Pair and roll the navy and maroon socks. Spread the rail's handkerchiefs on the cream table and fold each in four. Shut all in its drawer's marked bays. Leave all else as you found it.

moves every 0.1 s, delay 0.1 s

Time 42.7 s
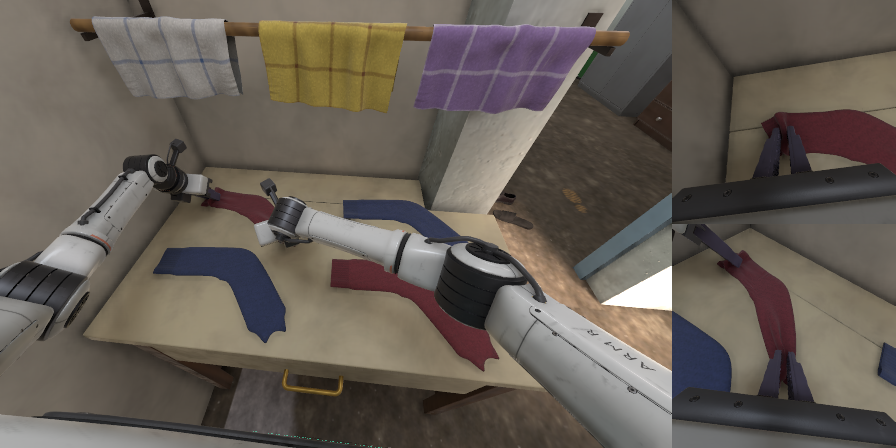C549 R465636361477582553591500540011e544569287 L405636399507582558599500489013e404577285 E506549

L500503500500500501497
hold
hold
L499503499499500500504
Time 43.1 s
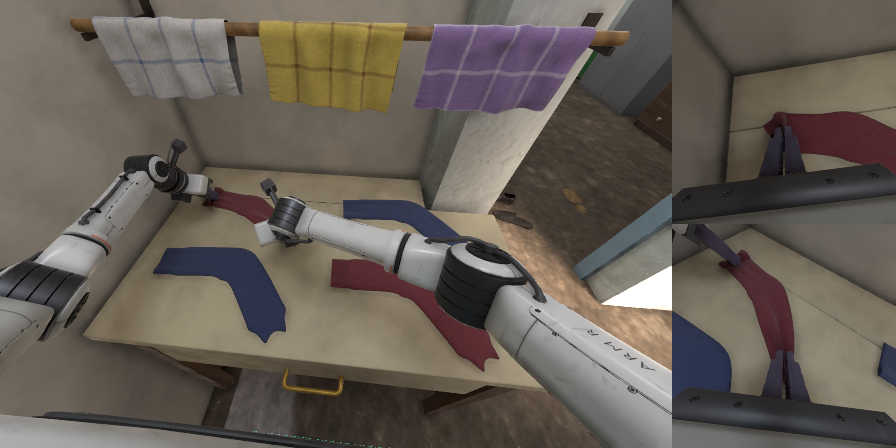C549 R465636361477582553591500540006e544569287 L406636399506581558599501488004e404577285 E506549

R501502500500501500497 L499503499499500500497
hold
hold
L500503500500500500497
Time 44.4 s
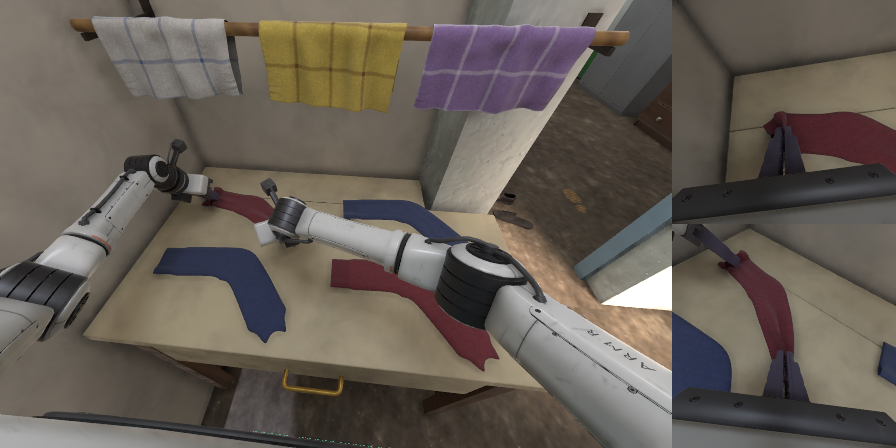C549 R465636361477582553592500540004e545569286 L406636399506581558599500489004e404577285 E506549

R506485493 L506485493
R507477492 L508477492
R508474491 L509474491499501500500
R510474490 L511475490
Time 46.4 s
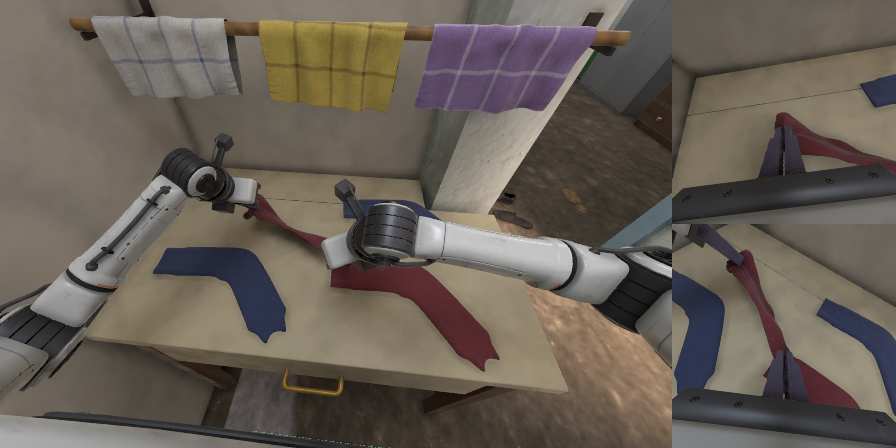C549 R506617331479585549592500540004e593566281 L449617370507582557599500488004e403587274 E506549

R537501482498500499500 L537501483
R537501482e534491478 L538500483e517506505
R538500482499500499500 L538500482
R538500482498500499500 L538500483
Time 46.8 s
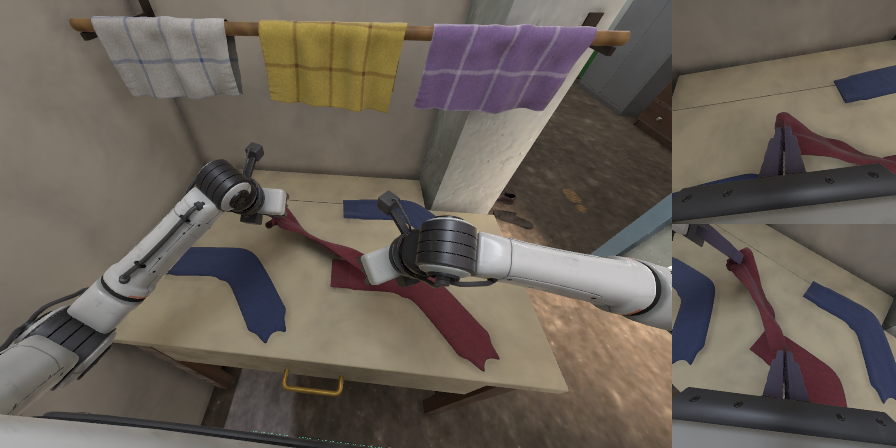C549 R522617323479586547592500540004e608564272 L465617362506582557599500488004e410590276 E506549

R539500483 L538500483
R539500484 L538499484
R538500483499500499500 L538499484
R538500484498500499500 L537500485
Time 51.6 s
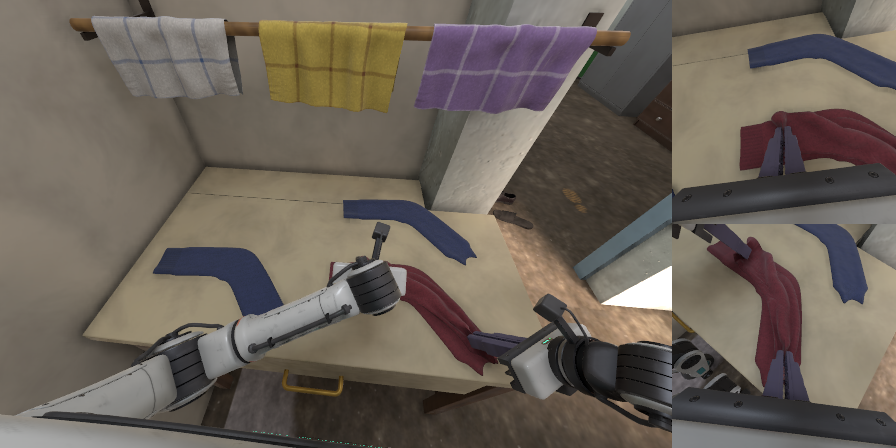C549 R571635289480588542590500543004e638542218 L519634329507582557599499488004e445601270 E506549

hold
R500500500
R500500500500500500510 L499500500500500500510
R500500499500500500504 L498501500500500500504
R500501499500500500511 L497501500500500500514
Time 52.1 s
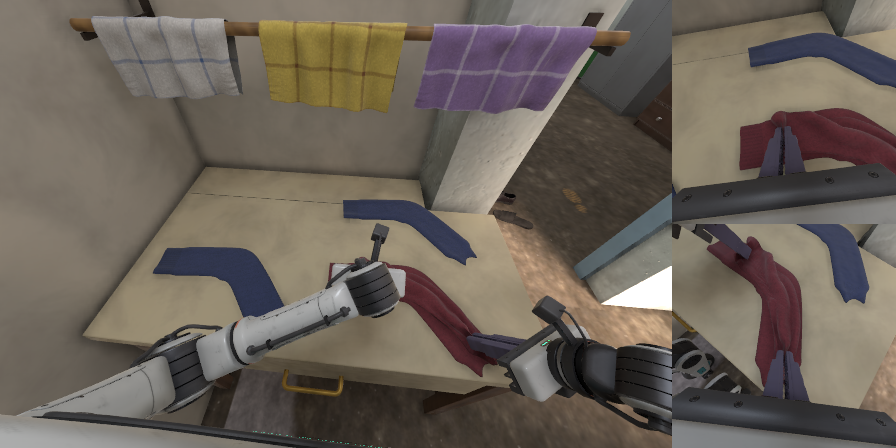C549 R571635289480588542590500543004e638542218 L519634329507582557599499488004e445602270 E506549

R499501499 L495500500
R499500499500500500511 L494500500500500500516
R499500498 L494501500
R499500498501499499521 L494501500500500501528
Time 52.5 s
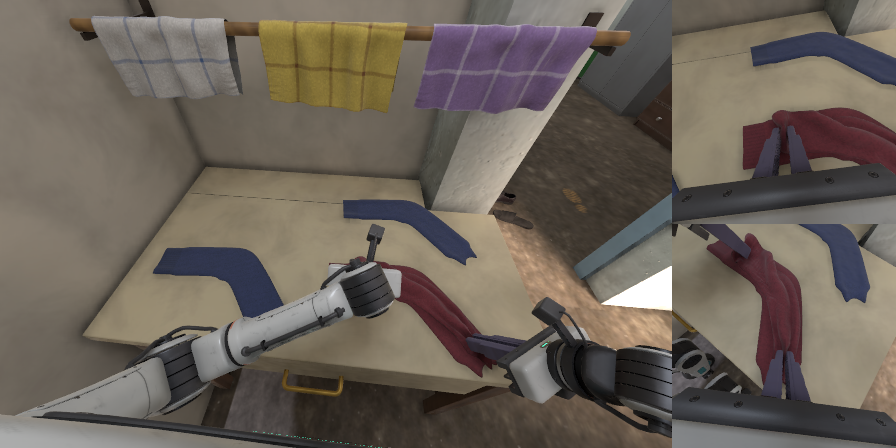C549 R571635289480588542590500543014e638542218 L517634328507582557599499488014e443602270 E506549

R499500498 L493501500
R499500498500500500509 L493500500500499500538
R499501499 L494500500
R499501499500500500506 L494501500500500500516
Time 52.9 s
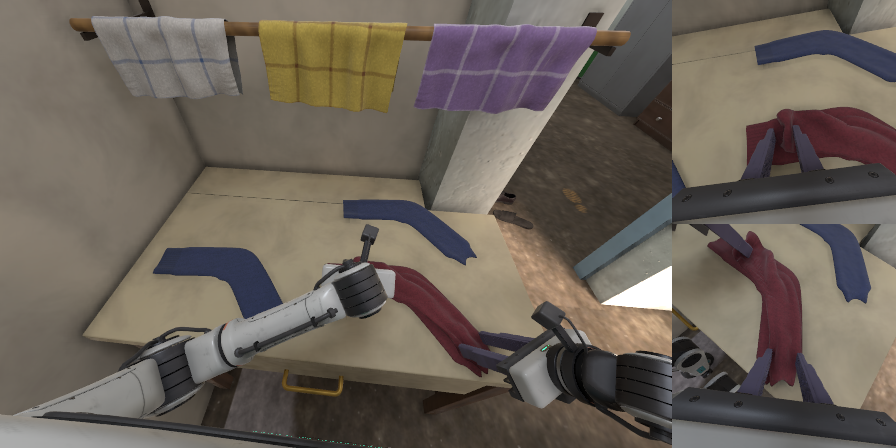C549 R571635288480588543590499544044e638542218 L514635329506582557599500489044e441602269 E506549

L495501500
R499500499 L496500500
L498500500
hold
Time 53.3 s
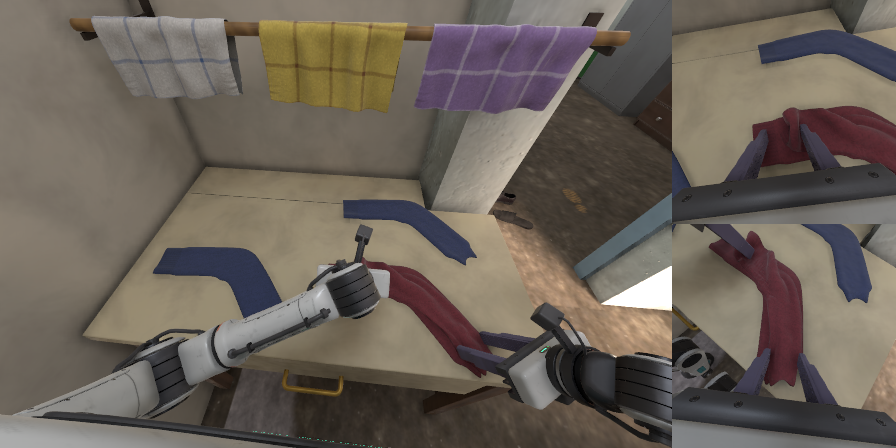C549 R570635287480588543590499543050e638543218 L511635329506582557599500489060e439602269 E506549

hold
R499488501 L500489501
R497476503 L501477502
R497472506500500501500 L501473504
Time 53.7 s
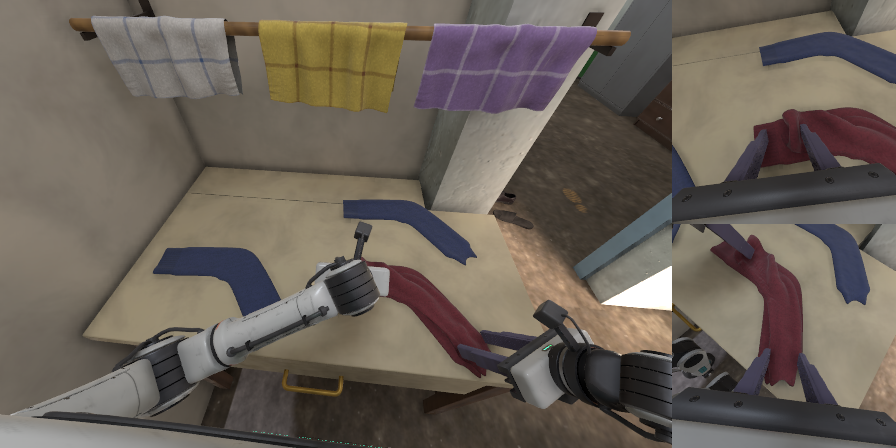C549 R570631288480588543590499543050e638542218 L511631329506582557599500489060e439602269 E506549

R498476509499500501500 L501476506e507492513
R501485511 L501485509
R502495513498500499497 L501495512499500500497
R504500518498500499500 L502500516
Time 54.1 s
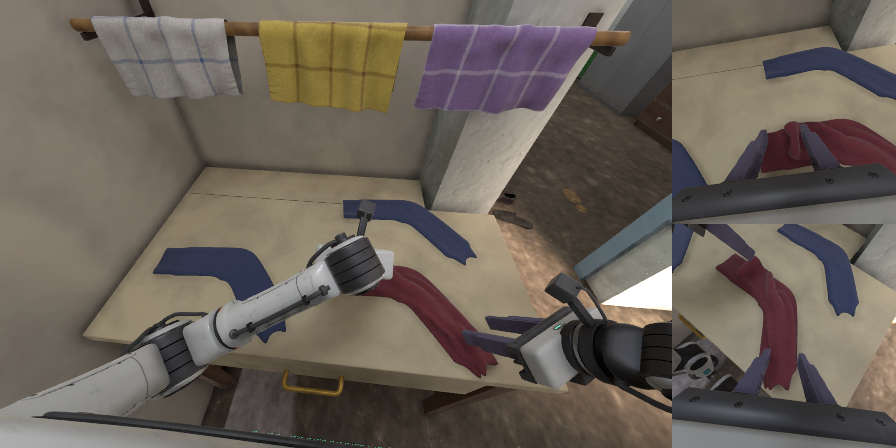C549 R570623292480589542590500543050e638539217 L512623332506582557599500489060e442599274 E506549

R505501523497500499495 L503500520
R507501528497500498500e498509523 L502500525
R508501532497500498500e497507526 L502501529501500500494
R510500537 L503501533
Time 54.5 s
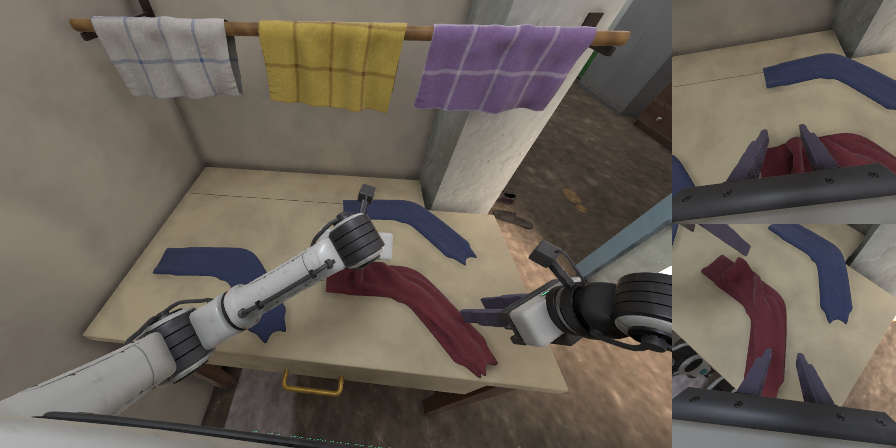C549 R572623303482591537590500543045e637544225 L513623342506582556599500489054e444597277 E506549

R511501540498500499497 L503501536
R511501543497500499500 L504501538
R511501545498501498500 L503501540500500500497
R511501544498501498500 L503501539
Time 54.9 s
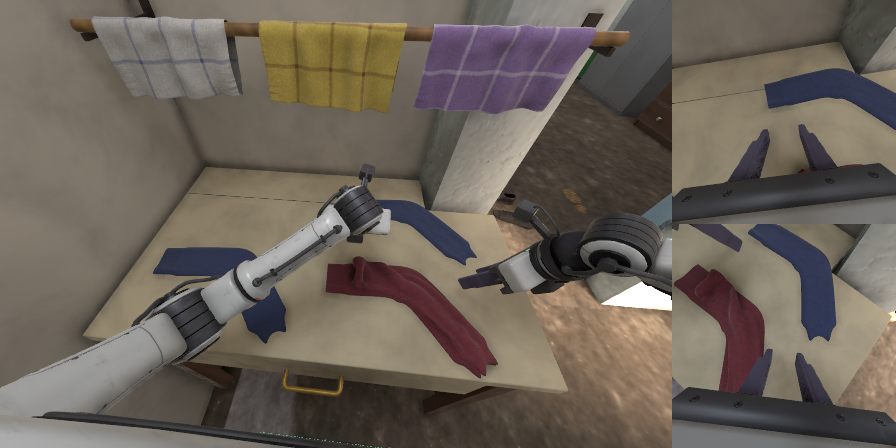C549 R577624321483593533590501543042e635548238 L514624358506582557599500489051e448592283 E506549

R511501542 L503501538
R510501538499500499500 L503501534
R509501532499500499497 L502501529
R505500519 L501500517
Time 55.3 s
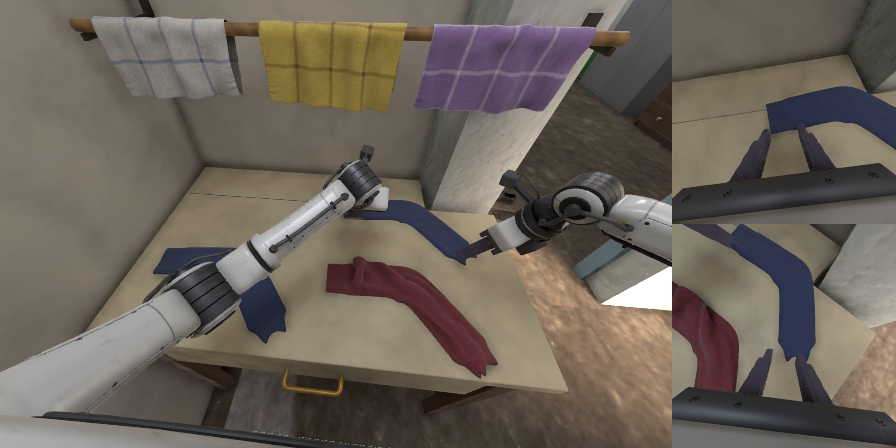C549 R581624337484594531590501543042e629552251 L515625372506582556599501489051e454584289 E506549

R502500506
hold
hold
L500501500
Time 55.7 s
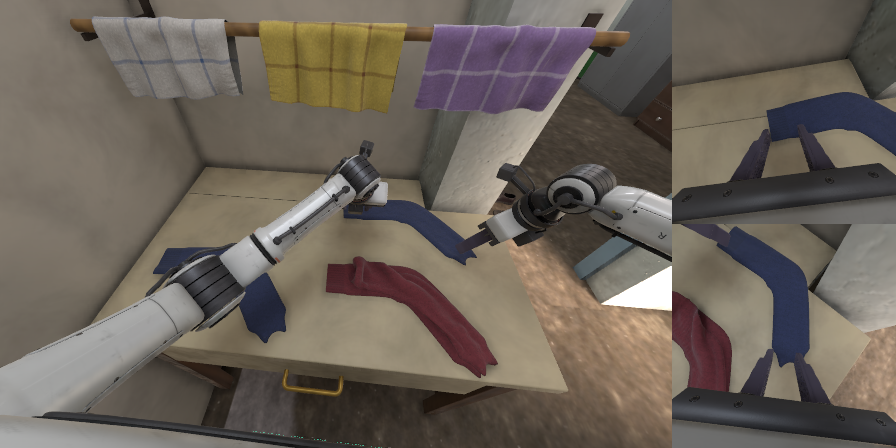C549 R582624342485594531590501543039e627552255 L516624377506582557599500489051e455582291 E506549

hold
hold
hold
R500504503 L500504503500500500497
R501508506500500500503 L500508507500500500494
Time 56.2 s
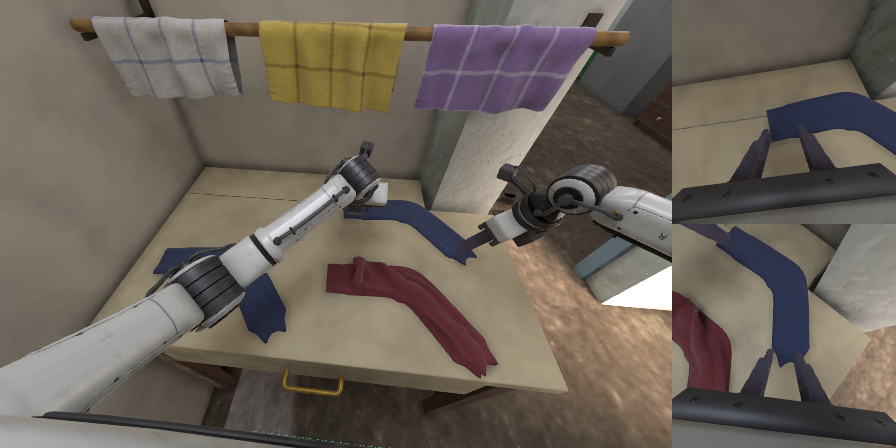C549 R582625342485594531590501543039e627552254 L516625377506582557599500489051e455582291 E506549

R501511507 L500510511
R500513508500500500505 L500511512500501499491
R500513508 L500511512
R500513508500500499500 L500512511
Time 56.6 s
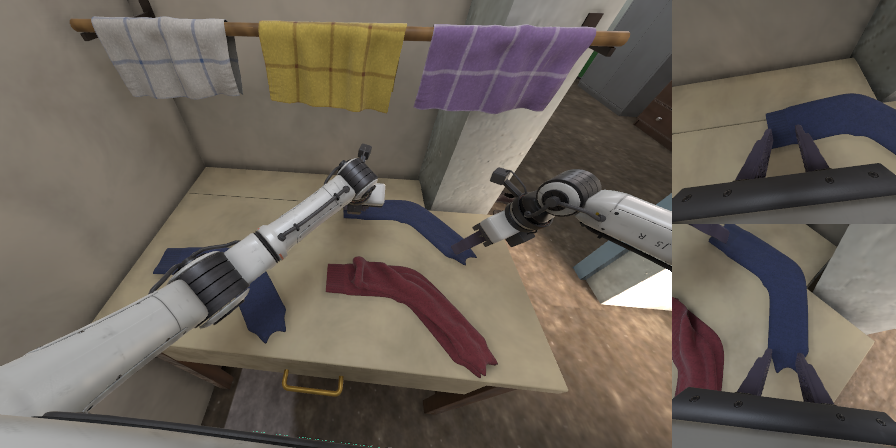C549 R583630345485594531590501543044e625554257 L516630382507582557599500488042e457581291 E506549

R500511508 L501511510
R500509506 L500508508
R500505503 L500504505
L500501501501500500497
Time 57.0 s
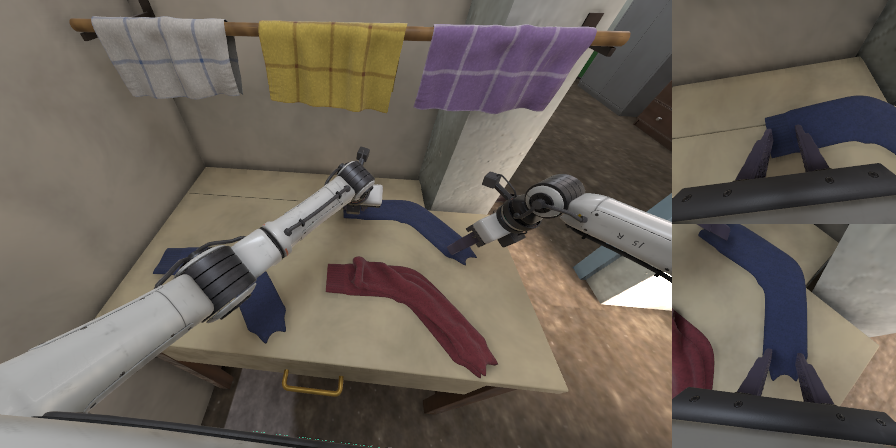C549 R582634348485594530590500543044e623557260 L516634386507582556599500488042e460578292 E506549

hold
hold
L500500500500500500497
L500500500500500500497
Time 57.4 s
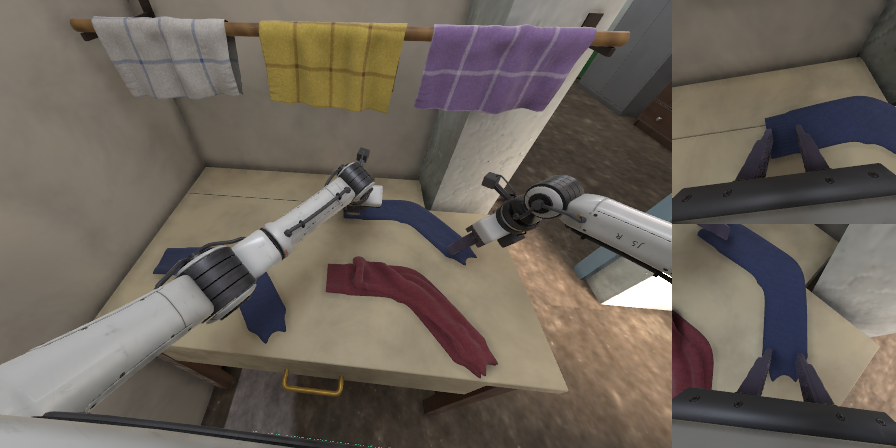C549 R583634348485594531590500543044e622557260 L516634386507582557599500488039e460579292 E506549

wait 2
R500501500 L500501500
R500502500 L500503500
R500503500 L501503500
R500503500 L501503500
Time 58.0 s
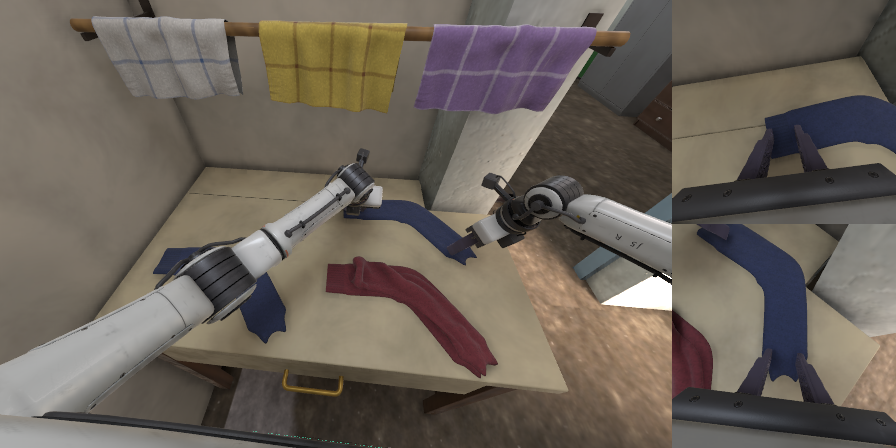C549 R583635348485594531590500543044e622557260 L516635386507582557599500488039e460579292 E506549

R500503500 L500503500
R500504500 L500503500
R500504500 L500503501
R500503500 L500504500
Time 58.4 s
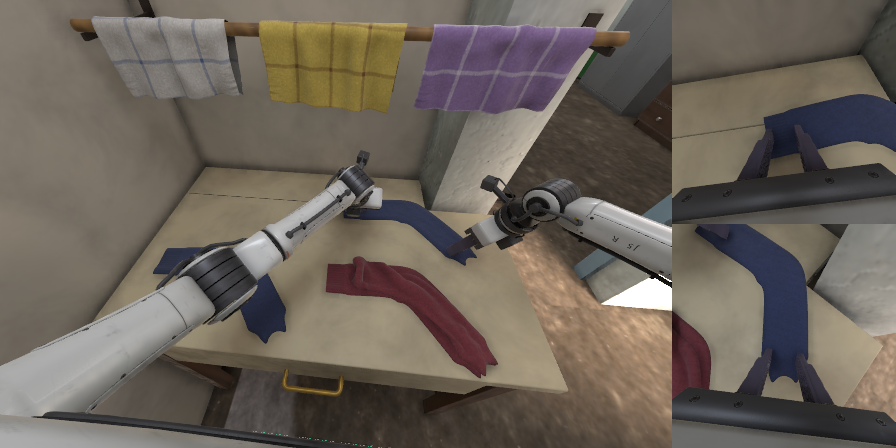C549 R583636348485594531590500543044e622558260 L516636386507582557599500488039e460579292 E506549

R500503500 L499505500
R500500500 L500501500
hold
hold
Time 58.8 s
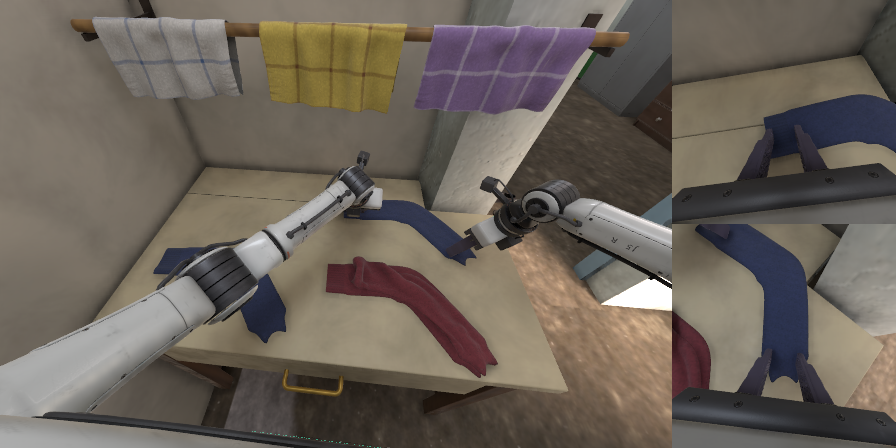C549 R583637348485594531590500543044e622558260 L516636386507582558599500488039e461579292 E506549

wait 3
L499501500
R500502500 L499502500
R500503500500500500492 L500502500499500500494
hold
R500502500500500500490 L502502500500500500490
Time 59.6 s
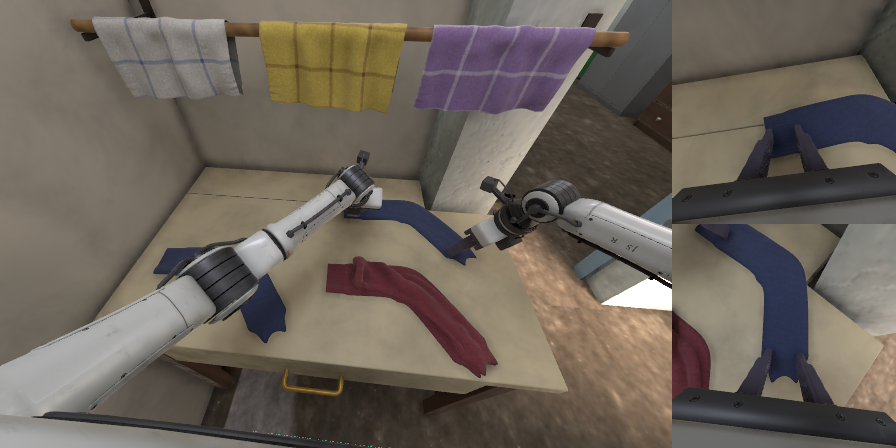C549 R583637348485594531590500543044e622558260 L516636386507582557599500488039e461579292 E506549

R500502500500500500490 L503502499
R500503500500500500490 L503502499499500500490
L503502500
R500503500500500500493 L503503500
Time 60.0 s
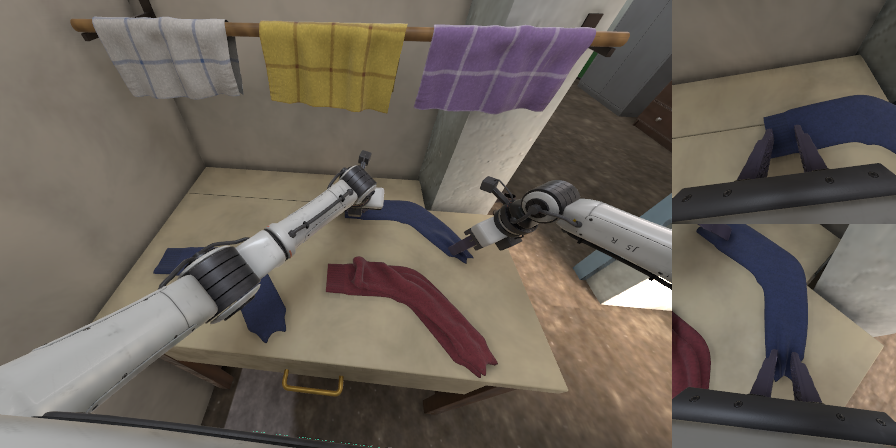C549 R583637348485594531590500543025e622558260 L517636386507582557599500488039e462578292 E506549

L503502500500500500490
R501503500499500500493 L503502499500500500490
L503503499500500500490
R501503500500500500496 L503503500500500500490
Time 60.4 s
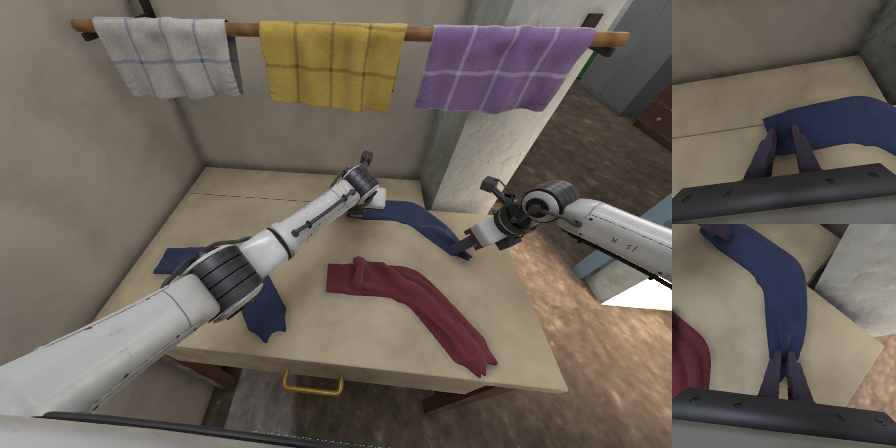C549 R583637348485594531590500543011e622558260 L518636386507582557599500488021e463578292 E506549

L503503500499500500490
L503503500499500500490
L502503500500500500495
L503503500
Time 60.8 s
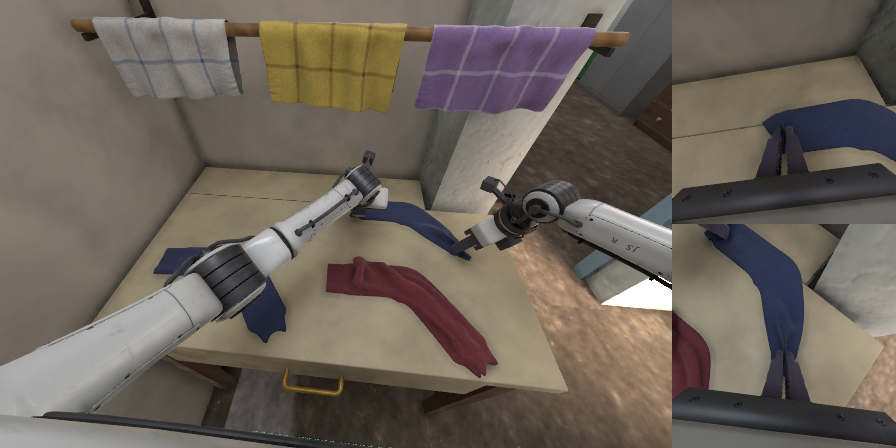C549 R583637348485594531590500543005e622558260 L520636386507582557599500488003e464577292 E506549

hold
L501503500499500500500
hold
L500503500499500500490
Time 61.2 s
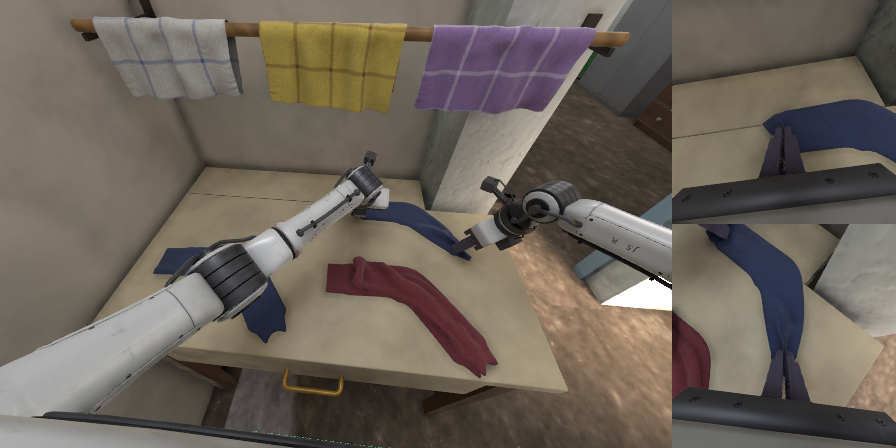C549 R583637348485594531590500543005e622558260 L520636386507582557599500488003e465577292 E506549

hold
hold
R498493497499500499500 L498493496
R495483494 L496483493
R493474492500500500495 L493475493
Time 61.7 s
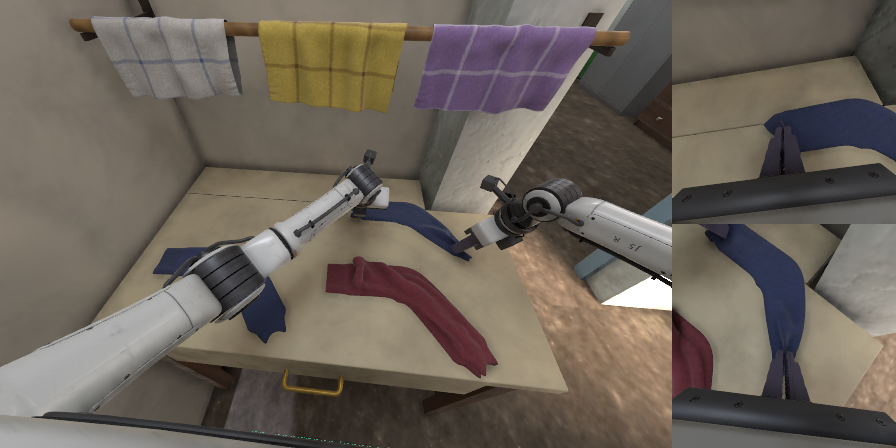C549 R582634347485594531590500543005e622557259 L519633384507582557599500488003e463577292 E506549

R492470491 L492472491
R490469491 L490472491
R488472490 L487473491
R485479490 L486479489
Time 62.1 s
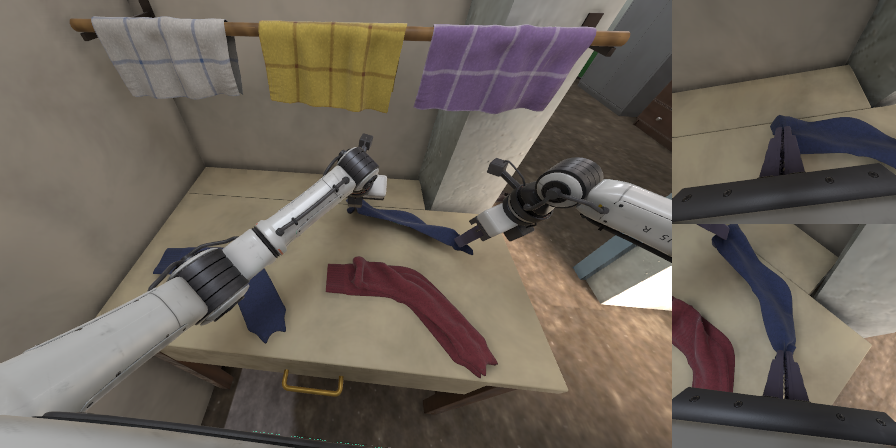C549 R578622343485594531590500543004e625553258 L515621380507582557599500488003e457580292 E506549

R483486489 L484487488
R481493489 L482494489
R479498489501500500500 L480498490
R476501489 L477501489
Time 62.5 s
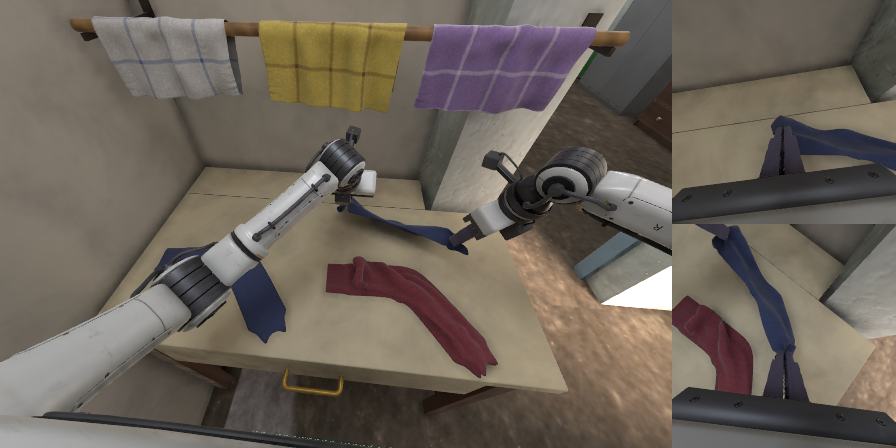C549 R570616338486594531590500543004e626551258 L508616375507582557599500488003e450583291 E506549

R474500489501500501500 L473501489e474509494
R470500489 L471501489e472508493
R467501490501500501500 L469501489e472507491
R465501491502500501500 L466500490
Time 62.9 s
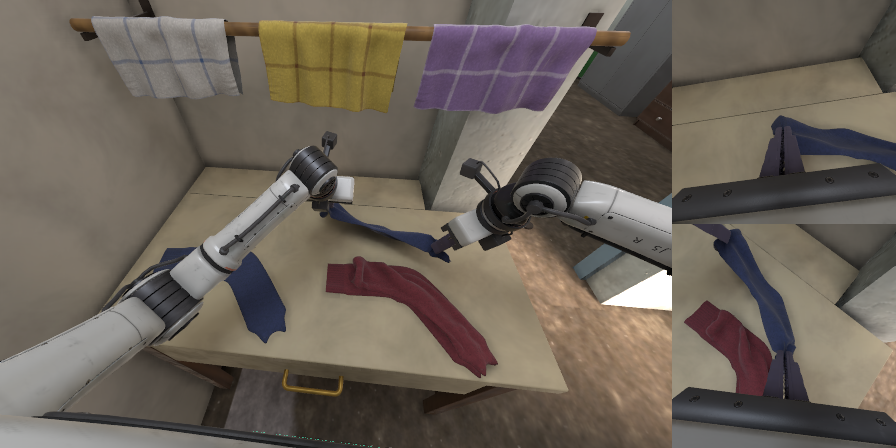C549 R558616334485593533590500543003e624553260 L496616370507582557599500488003e438588288 E506549

R464500491 L463500491
R461500491501499501500 L462501491
R459501491501500501500 L460501492
R458501492502500501500e478506521 L459500493
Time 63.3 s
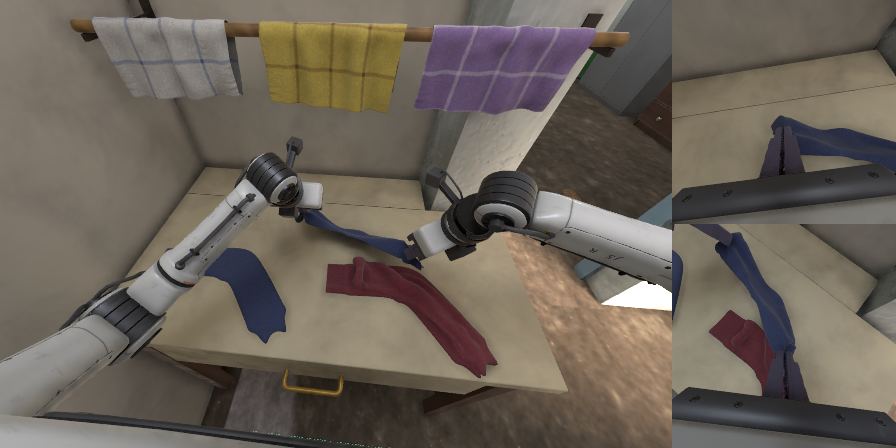C549 R541617330483592535590500543003e618556266 L479617366507582557599500488003e425591282 E506549

R458500493 L458500494
R457500494501500501500 L457501494
R458501494501500501500 L458501494
R459501494502500501500 L459500495
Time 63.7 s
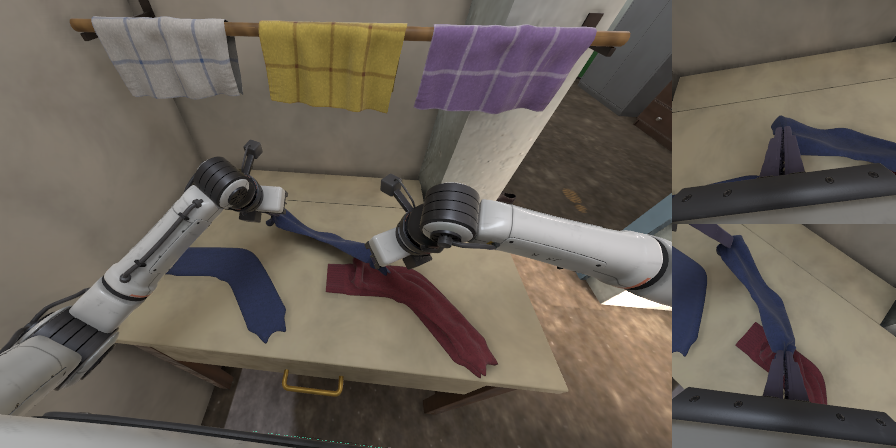C549 R522617327482591536590500543003e606559276 L460617363507582557599500488003e410591275 E506549

R460500495 L460500496
R462501496501500500500 L462501496
R463501496 L464501497
R467501497501500501500 L467500497e477489486
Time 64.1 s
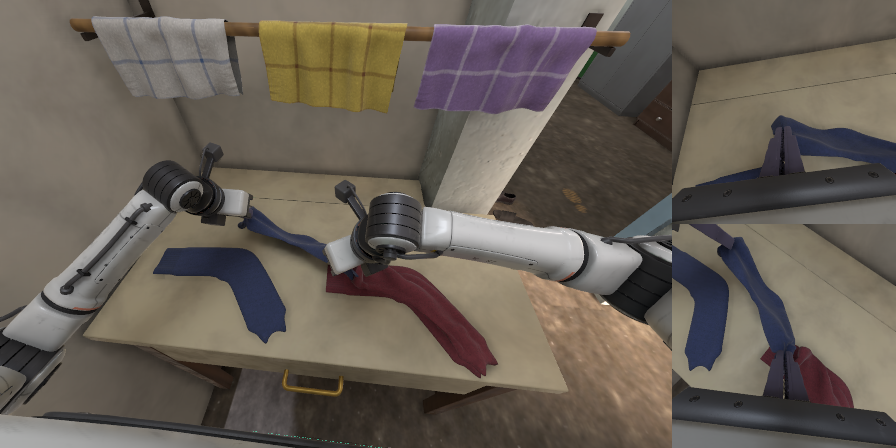C549 R505617325482591538590500543003e592563284 L443617362507582557599500488003e398588268 E506549

R473500497 L472500497
R484500498 L484500499
hold
hold
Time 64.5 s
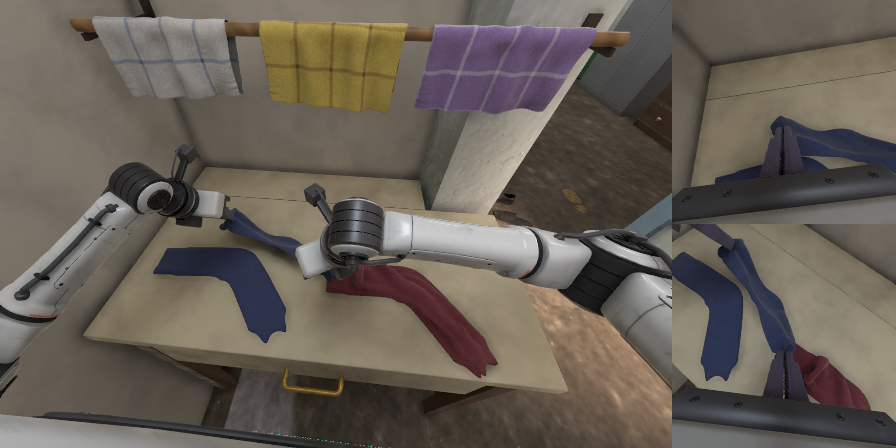C549 R495617324482590539590500543003e582564287 L434617361507582557599500488003e390584262 E506549

hold
hold
hold
hold
Le509510498
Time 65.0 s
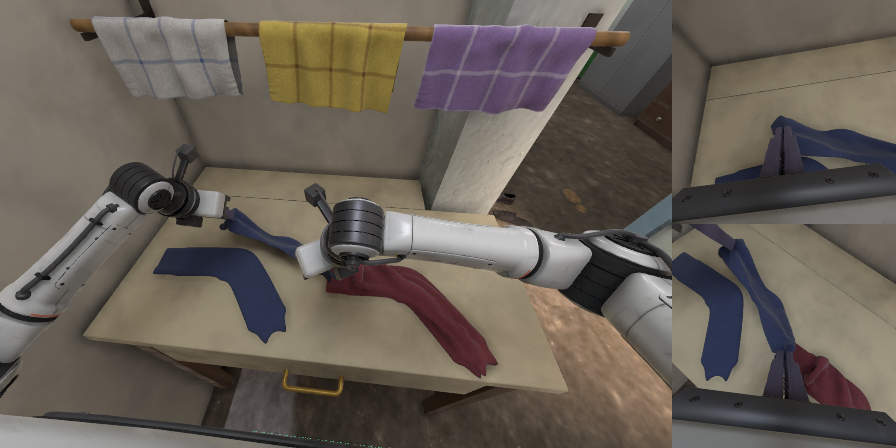C549 R495617324481590539590500543003e582564287 L434617361507582557599500488003e390584263 E506549

Le519520496
Le525523496
Le527522497
Le529521498
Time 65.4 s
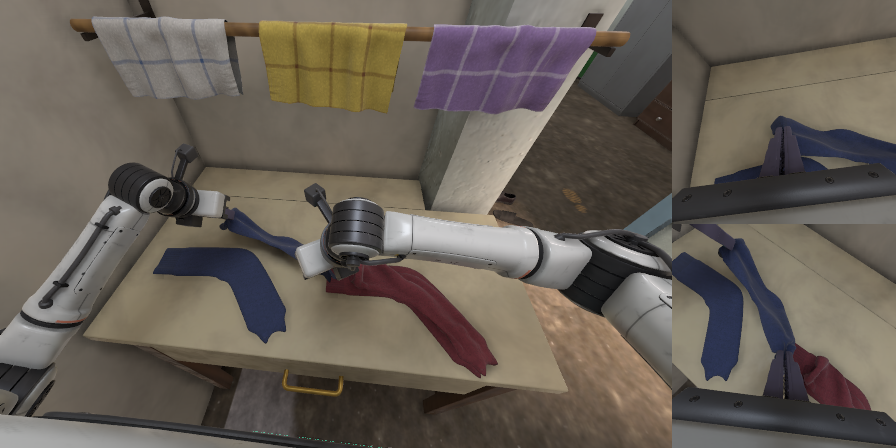C549 R495617324481590539590500543003e582564287 L434617361507582557599499488003e397591261 E506549

Le531520498
Le527515499
hold
hold
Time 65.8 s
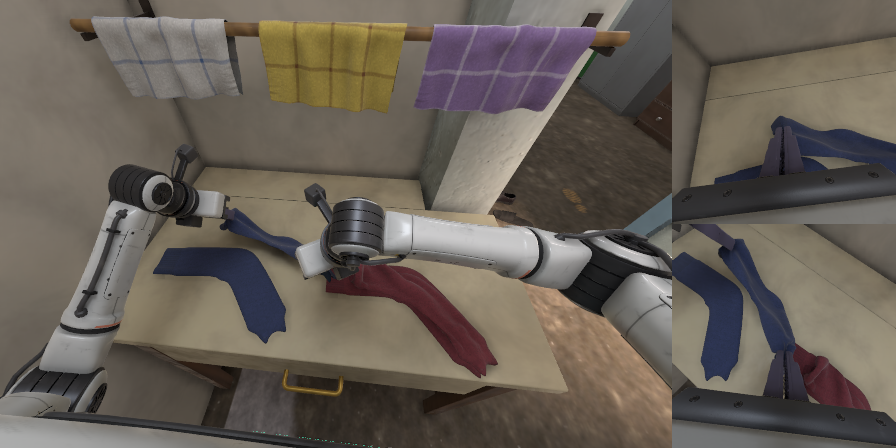C549 R495617324481590539590500543003e582564287 L434617361507582557599500488003e410599261 E506549

L500500500
hold
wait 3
R494500501 L494500501
R488500503500500499500 L488500502
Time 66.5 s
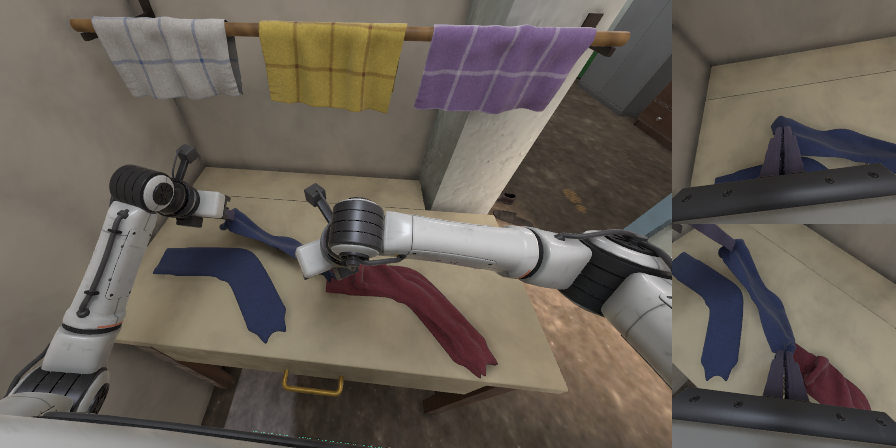C549 R495617324481590539590500543003e582564287 L434617361507582557599500488003e410600261 E506549

R484500503499500499500 L484500503
R483500502 L483500503
R482500502499500500500 L482500502
R480501502499500499500 L480500502
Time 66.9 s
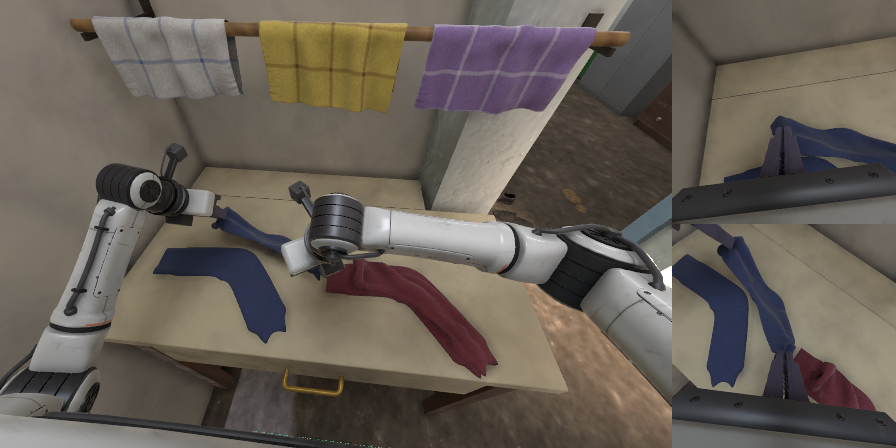C549 R489617325482591538590500543003e575564289 L427617362507582557599500488003e407598260 E506549

R479501502 L480501501
R480500501499500500500 L480501500
R481500500498500500500 L480500499
R480500499 L480500499
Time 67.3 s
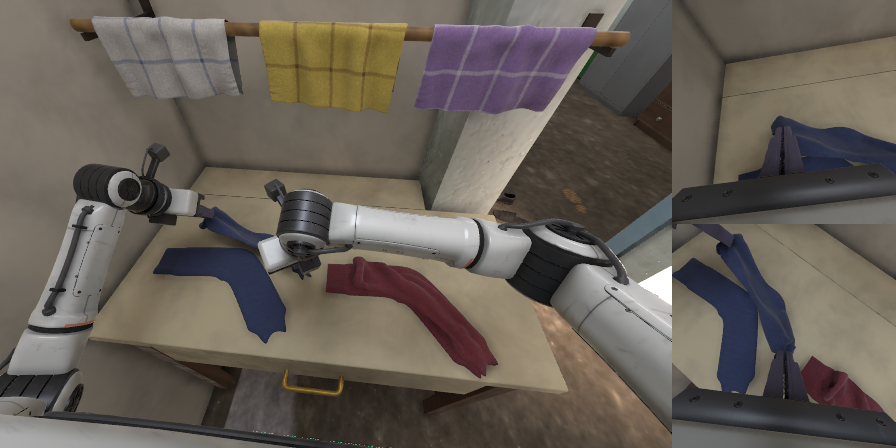C549 R480618325483592536590500543003e565564290 L419617363507582557599500488003e403597259 E506549

R481501497499500499500 L481501498
R483501496498500499500 L482501497
R485501496498500499500 L484501496501499500500
R486502495 L486501495
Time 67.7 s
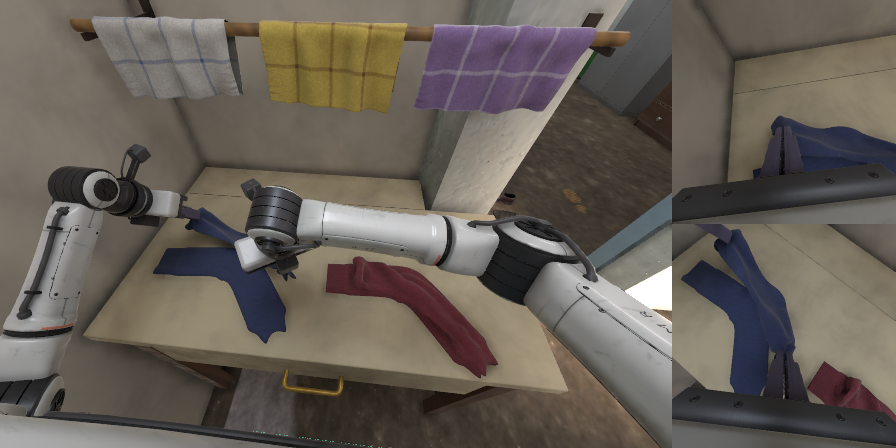C549 R472618324485593533590500543003e556563291 L410617362507582557599500488003e400595256 E506549

R488503494499499499500 L488502493
R489504493 L489504492
R490508491 L490508491
R490512489 L490512489
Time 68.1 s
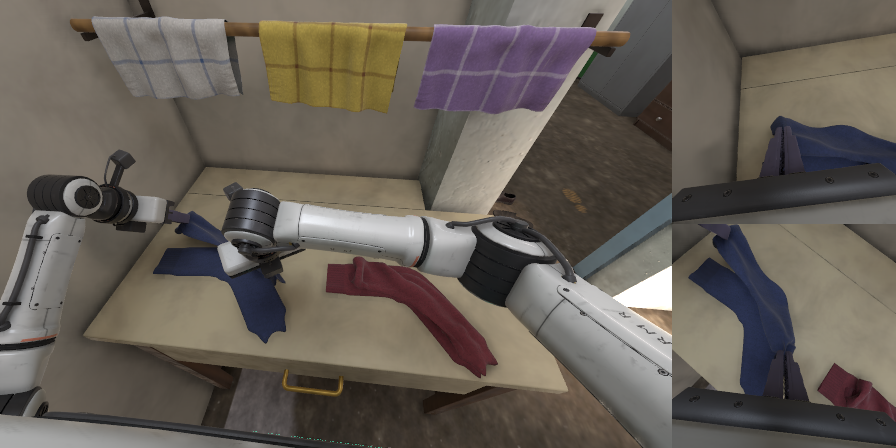C549 R466619322486594531590499544003e550563290 L405618359506582558599500489003e397596252 E506549

R491516487 L491516487
R492517486 L492517486
R493517486 L493517486
R494516485 L494516486
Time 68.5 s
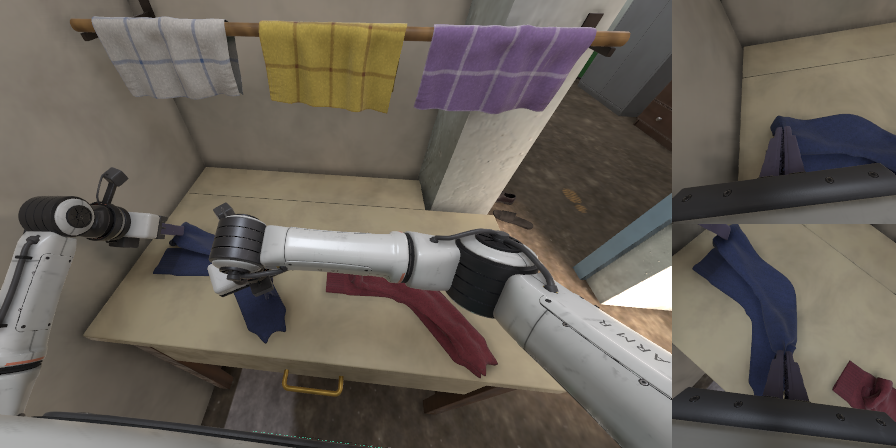C549 R462626317486594532590499544003e547566288 L400625353506582558599500489003e397597244 E506549

R496513486 L496513486e504505485
R498510486 L498510486
R500509486 L500509486499500500500
R502508487 L502508487
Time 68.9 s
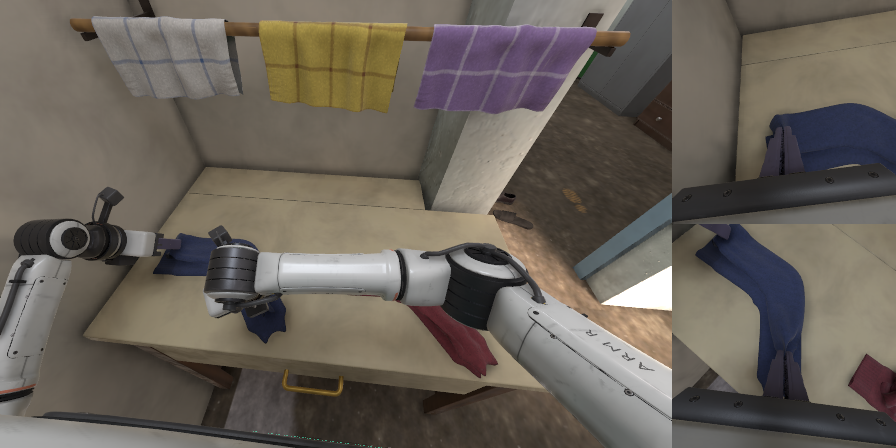C549 R460632310485594532590499544003e545569286 L399631347506582558599500489003e398599237 E506549

R503507487 L503507488
R504506488 L503506488
R504504489499500500500 L504505488
R503504490 L504504490
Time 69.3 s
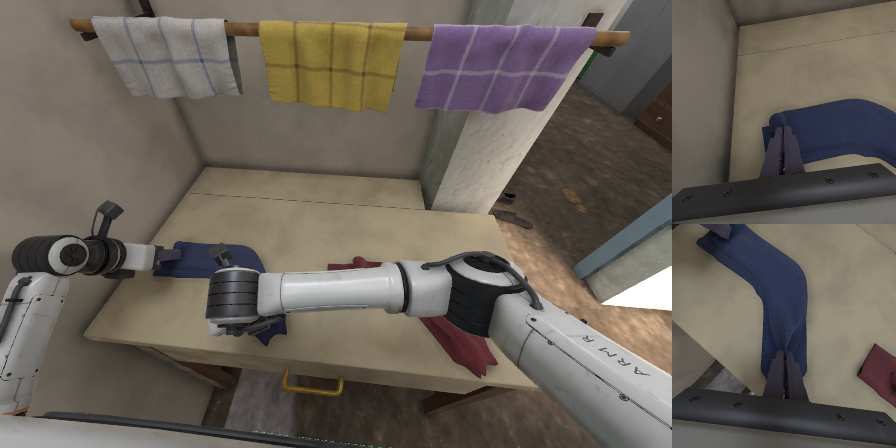C549 R461635305485594532590499544003e546572285 L399633342507582557599500489003e399600231 E506549

R502503494 L502503494
hold
hold
hold
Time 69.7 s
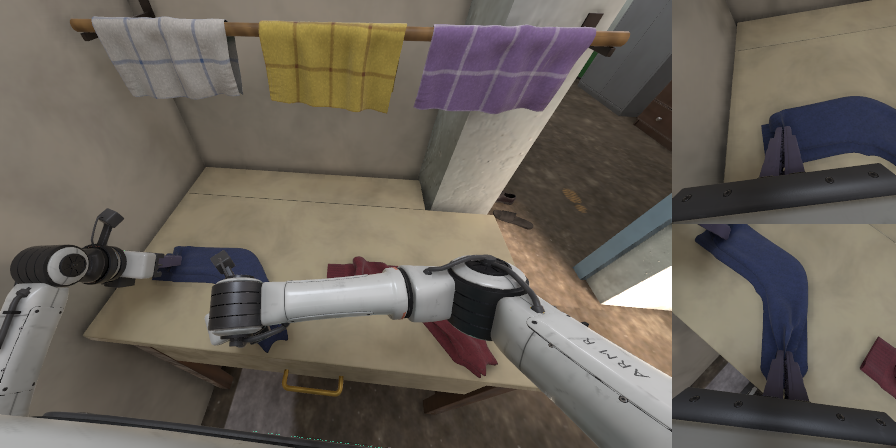C549 R462636302485594531590500544003e547573285 L400635339507582557599500489003e399600228 E506549

R500496498 L500495499
R501492497 L500491497
R501491496500501500500 L499490496
R501492496 L499491496
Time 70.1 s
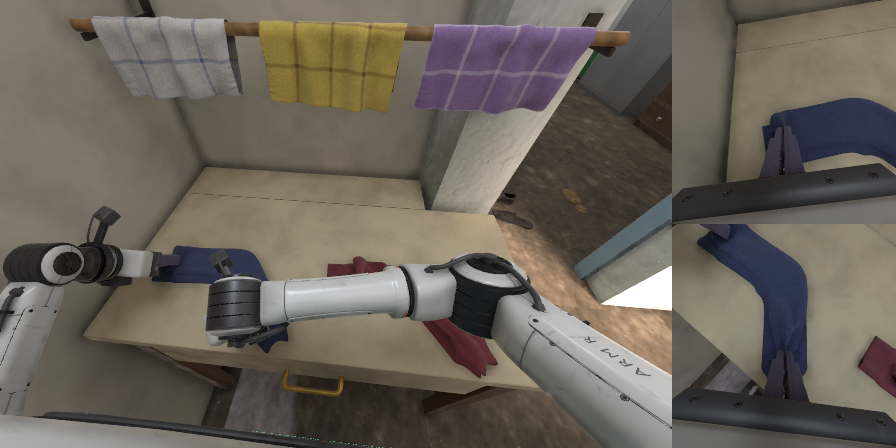C549 R462634301485594531590500544003e547572285 L400632338507582557599500489003e399600228 E506549

R500495495 L499495495500501500500
R501499495 L499499494
R502504496 L500504494
R502507497 L502508494
